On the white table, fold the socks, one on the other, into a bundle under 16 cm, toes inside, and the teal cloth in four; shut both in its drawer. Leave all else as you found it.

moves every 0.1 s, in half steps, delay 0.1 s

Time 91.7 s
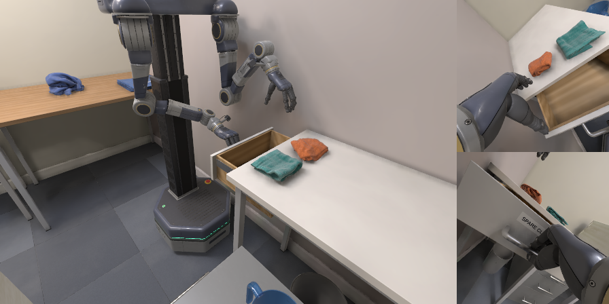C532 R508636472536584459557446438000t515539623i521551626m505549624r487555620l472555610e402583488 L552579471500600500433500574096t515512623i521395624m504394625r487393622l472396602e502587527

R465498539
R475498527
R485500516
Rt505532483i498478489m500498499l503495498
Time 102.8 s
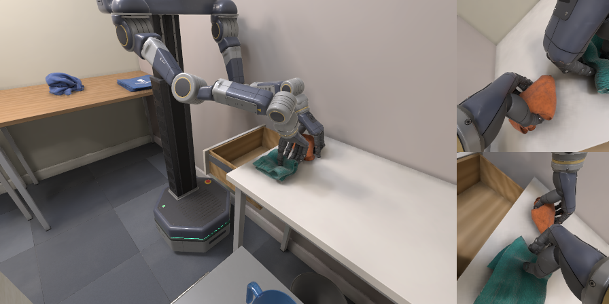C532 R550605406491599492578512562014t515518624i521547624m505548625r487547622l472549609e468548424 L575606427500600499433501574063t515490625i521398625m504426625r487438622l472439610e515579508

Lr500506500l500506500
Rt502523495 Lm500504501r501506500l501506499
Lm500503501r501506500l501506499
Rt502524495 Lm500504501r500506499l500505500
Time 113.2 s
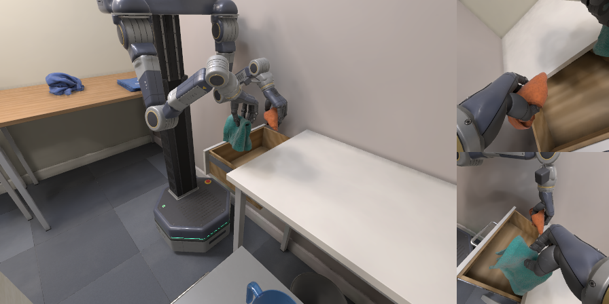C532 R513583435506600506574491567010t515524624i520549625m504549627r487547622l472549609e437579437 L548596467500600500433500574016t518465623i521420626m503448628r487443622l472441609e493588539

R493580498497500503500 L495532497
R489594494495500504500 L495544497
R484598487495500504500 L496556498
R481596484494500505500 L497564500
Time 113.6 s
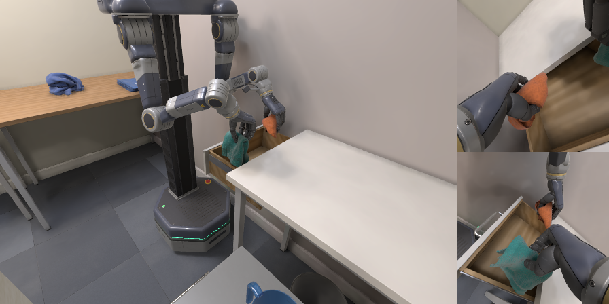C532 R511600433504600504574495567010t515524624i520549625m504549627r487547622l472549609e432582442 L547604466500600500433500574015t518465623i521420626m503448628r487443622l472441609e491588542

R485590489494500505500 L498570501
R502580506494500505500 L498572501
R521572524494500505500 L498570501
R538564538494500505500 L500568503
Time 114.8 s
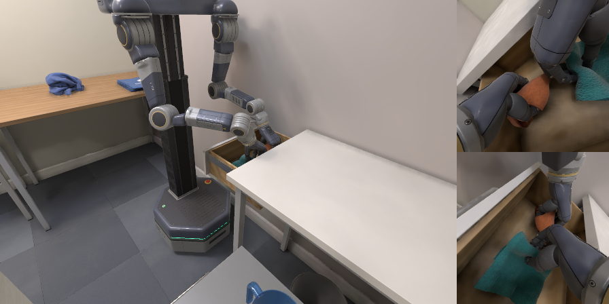C532 R526635447494600495574508567016t515532625i521564625m504563625r487561622l472562609e437582446 L547639466500600500433500574026t515473624i521429626m504435627r487434622l473432609e485586550

R500500503500500500500i500504498 Lt499505500i500502500m500495498r500496500l500497500
Rt499494499i500507499m501507500r500506500l500507500 Lt500509500i500492500m500492499r500491500l500491500
R500498503t499492499i500505500m500505500r500506500l500506500 Lt501503500i500496500m500498500r500496500l500495500
Rt500492500i500503502m500503501r500506500l500506500 Lt501510500i500488500m500489500r500488500l500487500
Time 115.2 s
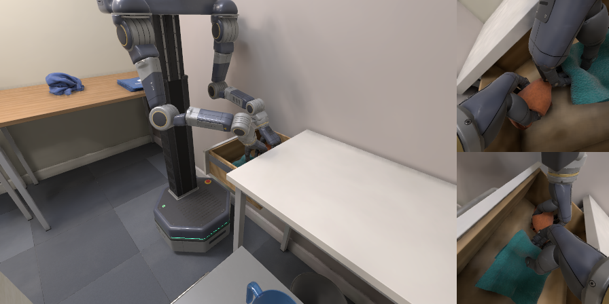C532 R527636447494600495574508567026t515529623i521570624m504570625r487567622l472569609e438582446 L547639466500600500433500574042t515482624i521426625m504425625r487425622l473423610e485586550

R501496502t500494501m500501501l500504500 Lt500502500i500497500m500497500r500497500l500496500
R503494503t501497501 L498494501t500509500i500491500m500491500r500491500l500492499
R501488504 L498486501t500513500i500487500m500488500r500488500l500490497
R501472504e502496490 L498470501t500512500i500488500r500488500
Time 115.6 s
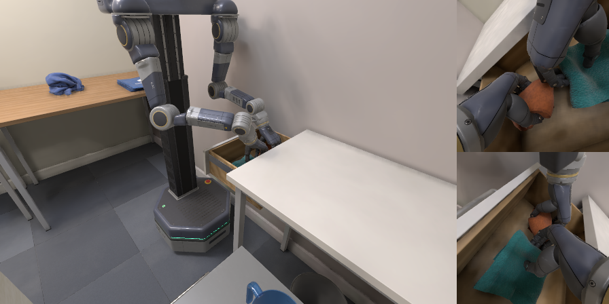C532 R527634448494600495574508567035t515521624i521572626m504572626r487572622l472574609e438582445 L547638466500600500433500574065t515493625i521413626m504413625r487413622l473411609e485586550

R504458505 L498452501
R501448507502502499500 L500436503l500499500
R494440511503506497500 L501424507
R484434509503510495500 L502412514l500499500
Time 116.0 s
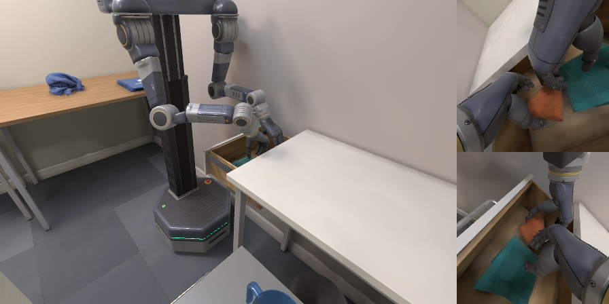C532 R528623450495600496576507565035t515521624i521572626m504572626r487572622l472574609e438582444 L547625466500600500433500574078t515500624i521407625m504407625r487406622l472406607e485586549

R475432508505512493500 L503404519
R472430511506514492500 L503400521
R472430511506516492500 L503398521
R472432508506514495500 L505402522
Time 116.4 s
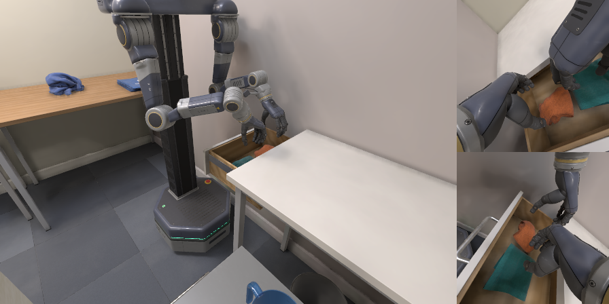C532 R522608452501600500582499557035t515521624i521572626m504572626r487572622l472574609e432584448 L548603471500600499433501574078t515500624i521407625m504407625r487406622l473405607e488587545

R475438508506512495500 L504412520
R481454506503510495500 L502432514
R485472505503508497500 L501456510
R493486504 L500478506
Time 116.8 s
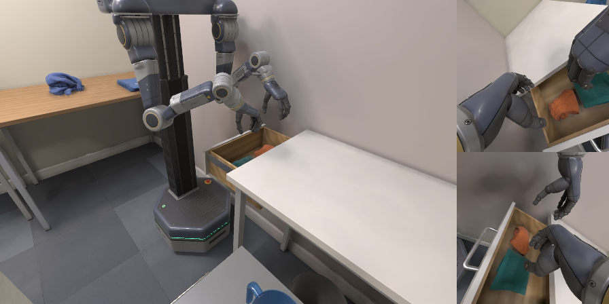C532 R519598453505600503586495550035t515521624i521572626m504572626r487572622l472574609e430585449 L549588474500600500433500574078t515500624i521407625m504407625r487406622l473405607e493588538

hold
hold
hold
hold
R489502509500504497500t500504500i500495500m500495500r501495500l500496500
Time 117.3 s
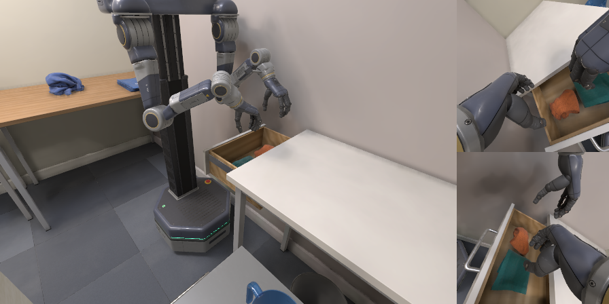C532 R518597453504600503587495550035t515521624i521572626m504572626r487572622l472574609e430585450 L549587474500600500433500574078t515500624i521407625m504407625r487406622l473405607e495588536

R479508518502512496500t500509500i500490500m500490500r501490500l500491500
R466514532500520494500t500512500m500489500r500489500l500489500
R460516540501526492500t500505499i500497499m500499499r500494500l500493500
R471508528500518494500t500501500i500496500m500497500r500497500
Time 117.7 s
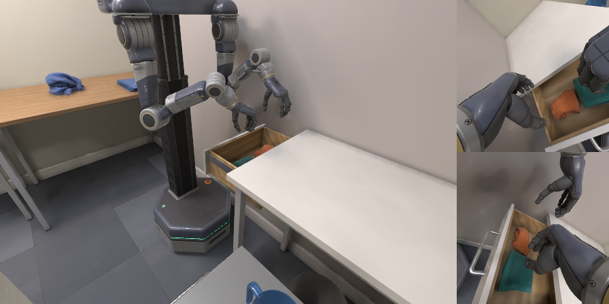C532 R513599458508600503591491539016t515531624i521563626m504562626r488562622l472564610e418588461 L549587474500600500433500574078t515500624i521407625m504407625r487406622l473405607e495588536

R488502510t500499500i500498500m500499500
Rt500506499i500495499m500496499e502500509
Rt500502501i500499500m500498500 L502500499
Rt500502500i500498500m500499500
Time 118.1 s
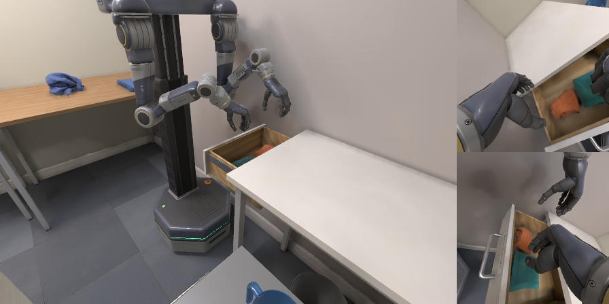C532 R511600460510599503593489534011t515533624i521559625m504560625r488560622l472563609e417588464 L549587474500600500433500574078t515500624i521407625m504407625r487406622l473405607e495588536

Rt501507498i500495499m500497500
R488502510502506499500t500505500i500495500m500495500r500495500l500494500
R468514530502520493500t500502501i500496500
R451524547502530490500t499500501i500497500m500495500r500494500l500494500e393486547
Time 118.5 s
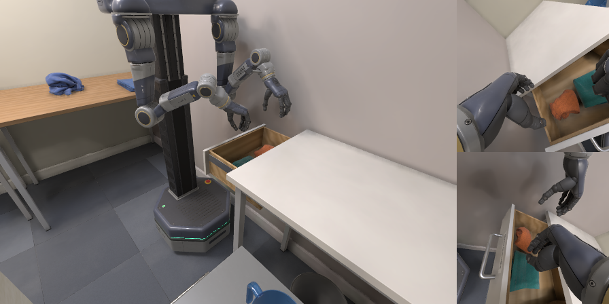C532 R510600461510599503594489533003t516538623i521555625m504557625r488559622l472562610e415588465 L549587474500600500433500574078t515500624i521407625m504407625r487406622l473405607e495588536

R445530556501534489500t500503500i500496500m500495500r500494500l500494500e378474536
R447540559501536489500t500504500
R454550560501536489500t500504500
R462558560500534487500t500501500
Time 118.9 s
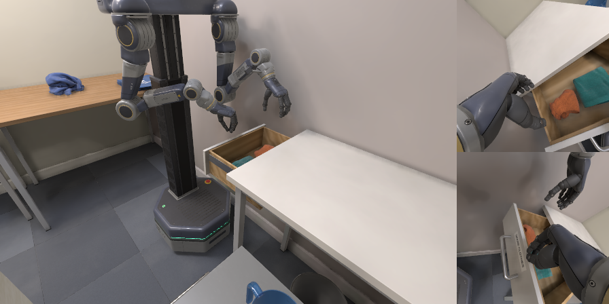C532 R498609474520598500598480505000t515540624i521552626m504551625r488551622l472553610e385580476 L549587474500600500433500574078t515500624i521407625m504407625r487406622l473405607e495588536

R469566556500534487500t500507497i500495498m500498499
R478570548498530489500t501513495i500491497m500496498
R490574535498524491500t502515494i499491497m500496498e501448621
R500576521499520493500t501505499i500496499m500499500
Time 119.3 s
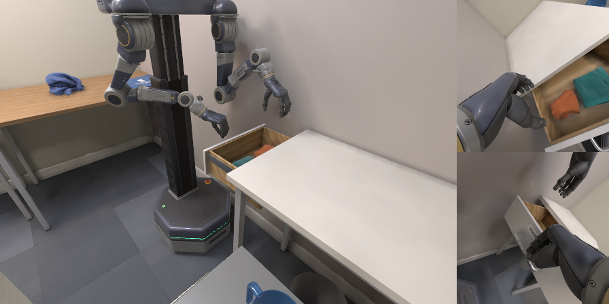C532 R493624485527596494594472481000t515542624i521551625m504549625r488551622l472552610e378568497 L549587474500600500433500574078t515500624i521407625m504407625r487406622l473405607e495588536

R511566506500516494500t501502500i500497499
R522552489499510496500i500497499
R534532466499506498500t500503499
R541514449
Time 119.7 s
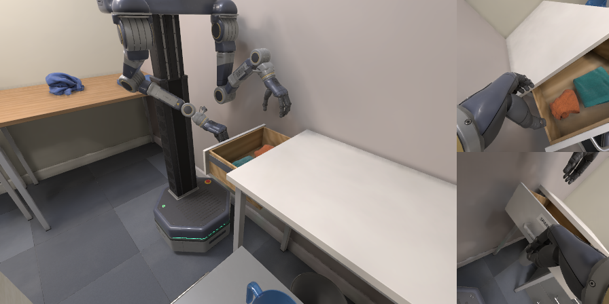C532 R495637486529595491591469472000t515541624i522551626m504549625r488551622l472552610e387564512 L549587475500600500433500574078t515500624i521407625m504407625r487406622l473405607e495588536

R549504437
R556500433
R559500433
R559498433e544546410
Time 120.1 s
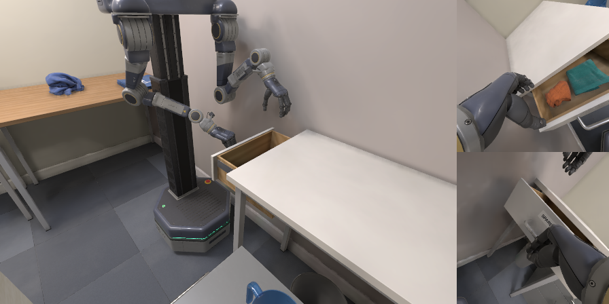C532 R508639472529595490591469471000t515541624i521551626m504549625r488549621l472552610e395580491 L549587474500600500433500574078t515500624i521407625m504407625r487406622l473405607e495588536

R557498435e547538414
R557498435
R554498440
R546498447
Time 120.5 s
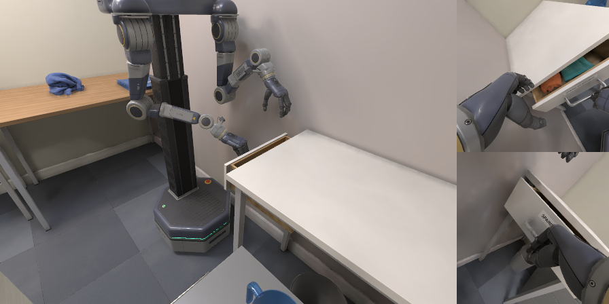C532 R521639457529595490591469471000t515541624i521551626m504549625r488549621l472552610e406587474 L549587474500600500433500574078t515500624i521407625m504407625r487406622l473405607e495588536

R537498460
R526498469
R517498480
R511498488
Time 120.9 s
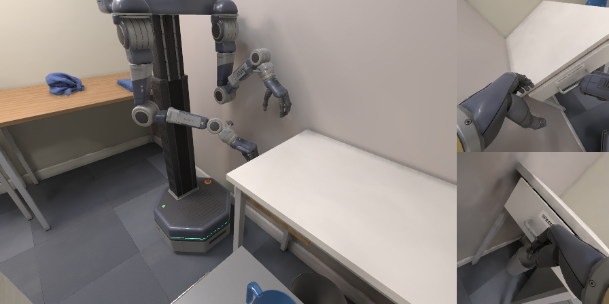C532 R529638449529595491591469471000t515541624i521551626m504549625r488550622l472552610e413588466 L549587474500600500433500574078t515500624i521407625m504407625r487406622l473405607e495588536

R505500496
Rt501504499
hold
hold
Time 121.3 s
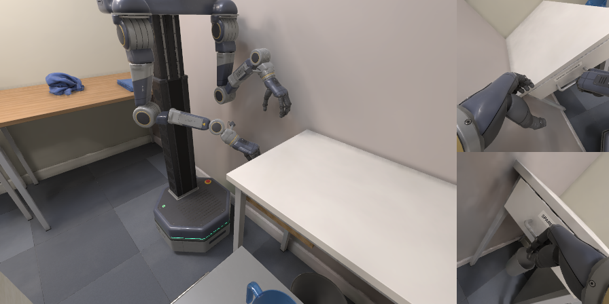C532 R530638448529595490591469471000t515541624i521551626m504549625r488550622l472552610e413588465 L549587474500600500433500574078t515500624i521407625m504407625r487406622l473405607e495588536

hold
R499498498t500503499
R503498495
R506498492
R508500491
R505500493
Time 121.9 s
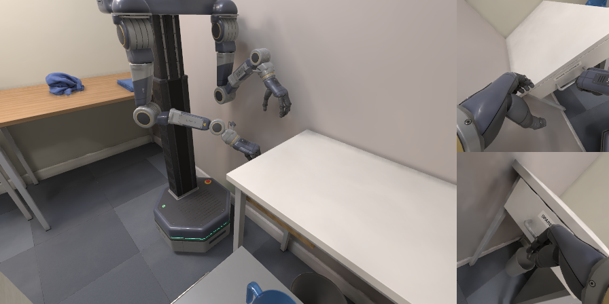C532 R531638446529595490591469471000t515541624i521551626m504549625r488549621l472552610e415588464 L549587474500600500433500574078t515500624i521407625m504407625r487406622l473405607e495588536

R505500493
R505500490t501504499r499504501
R505502490l500501500
R506502489
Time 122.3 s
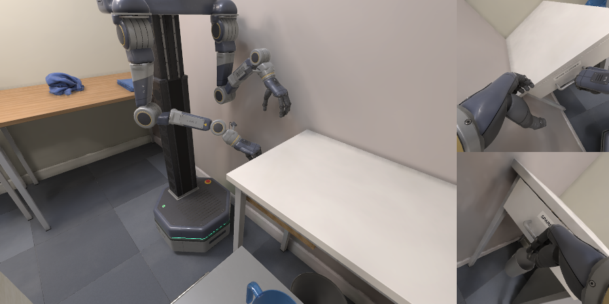C532 R532638446529595490591469471000t515541624i521551626m504549625r489545619l473551609e415588463 L549587475500600500433500574078t515500624i521407625m504407625r487406622l473405607e495588536

R508502488m500500499
R508502485
R499500498t500503499m500501500
Rm500501501
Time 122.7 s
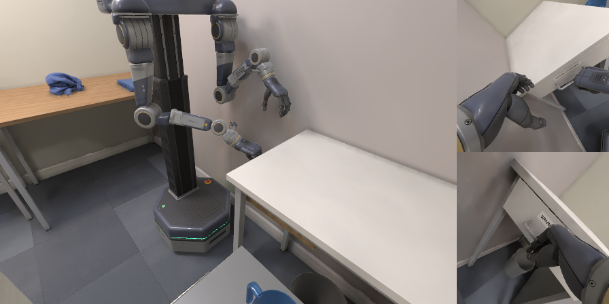C532 R532638446529595490591469471000t515541624i521551626m504548624r489543618l474550608e416588462 L549587475500600500433500574078t515500624i521407625m504407625r487406622l473405607e495588536

hold
hold
hold
hold
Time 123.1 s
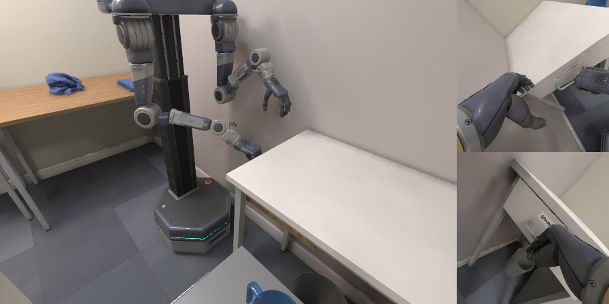C532 R531638446529595490591469471000t515541624i521551626m504550625r489545619l473552609e415588463 L549587474500600500433500574078t515500624i521407625m504407625r487406622l473405607e495588536

R502502496500500500500
hold
R497500497
R491498502t501504499
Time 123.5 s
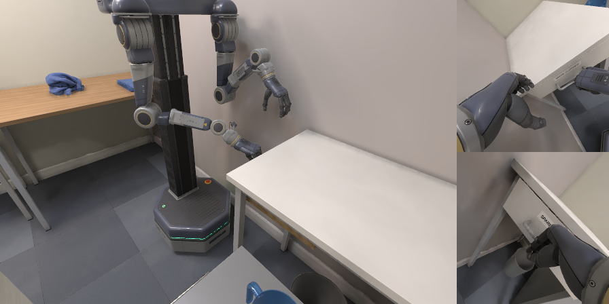C532 R531638446530595490590469471000t515541624i521551626m504550625r488545619l473552609e415588463 L549587474500600500433500574078t515500624i521407625m504407625r487406622l473405607e495588536

R482494510t501503499
R470488520t501500500i500501500m500503500r499506501l500503500
R458478528501502502500t500496500i500505500m500506500r500507500l500505500
R448466526504506505500t500486500i501514499m500515500r500513500l500511500
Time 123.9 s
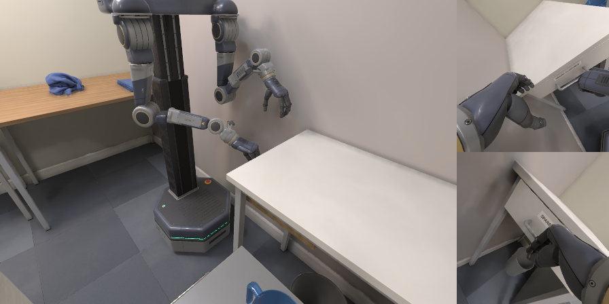C532 R527636449529595490591469471000t515541624i521552626m504551625r487552621l473554609e409587470 L549587474500600500433500574078t515500624i521407625m504407625r487406622l473405607e495588536

R443454520504510507500t500495500i500505499m500506500r500505500l500506500
R440442513504514510500t500490500i500510500m500510500r500510500l499509500
R438438508505516512500t500496500i499504500m500504500r500505500l500506500
R441440506505514512500t500488500i499512500m500512500r500512500l500512500
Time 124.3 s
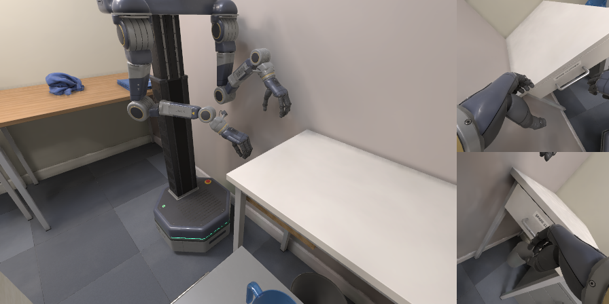C532 R514625453523597491589476462017t515531624i521563625m504563625r487564621l472565609e400585481 L549587474500600500433500574078t515500624i521407625m504407625r487406622l473405607e495588536

R450448503505512509500t500485500i500515500m500515500r500515500l500513500
R466462503502508506500r500512500l500512500
R480478501501506504500l500508500
R491490502
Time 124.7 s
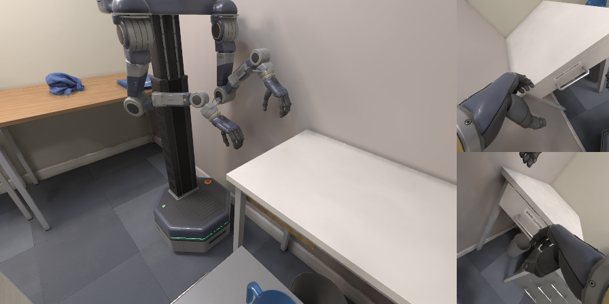C532 R504615453517598492587482454047t515516624i521578625m504578625r487579621l473580610e397583485 L549587474500600500433500574078t515500624i521407625m504407625r487406622l473405607e495588536

hold
hold
hold
hold
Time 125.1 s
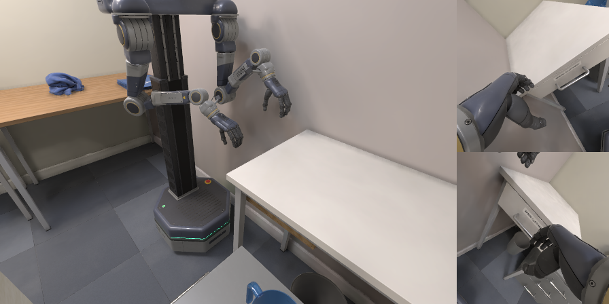C532 R504615453516598492587482454050t515514624i521579625m504579625r487579621l473582610e397583485 L549587474500600500433500574078t515500624i521407625m504407625r487406622l473405607e495588536

hold
hold
hold
hold
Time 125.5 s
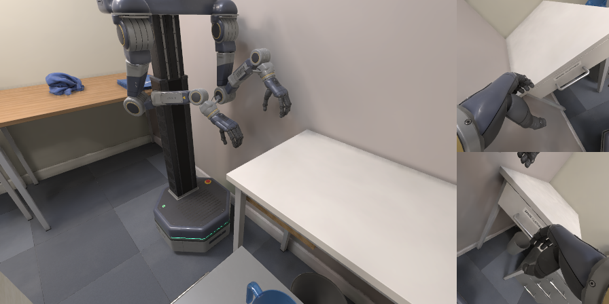C532 R504615453516598492587483454050t515514624i521579625m504579625r487579621l473582610e397583485 L549587474500600500433500574078t515500624i521407625m504407625r487406622l473405607e495588536

hold
hold
hold
hold
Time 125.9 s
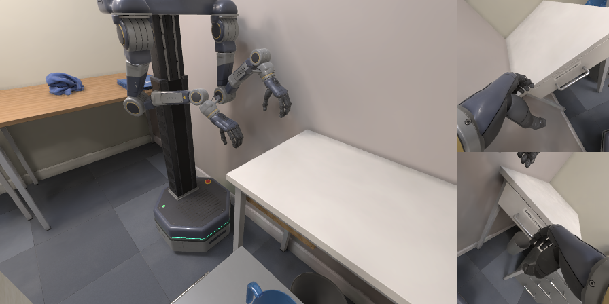C532 R504615453516598492587483454050t515514624i521579625m504579625r487579621l473582610e397583485 L549587474500600500433500574078t515500624i521407625m504407625r487406622l473405607e495588536

done
